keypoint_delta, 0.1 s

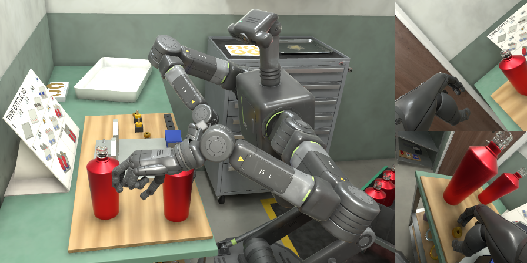R -7 726 1030, 0 100 0, -66 0 -75, 41, tips 15 19 124, 24 75 125, 7 74 125, -10 41 66, -21 39 60. L -118 524 716, -42 91 -1, 91 42 2, 40, tips 15 -19 124, 24 -75 126, 7 -74 125, -10 -40 66, -21 -39 59. Base. Camera 762, 2 46 89, 100 -5 0

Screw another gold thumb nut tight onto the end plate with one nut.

R500507500503500504497500497t500500500i500500500m500500500r500500499l500500500 L500500500500500500500500500t500500500i500500499m500500500r500500499l501500500
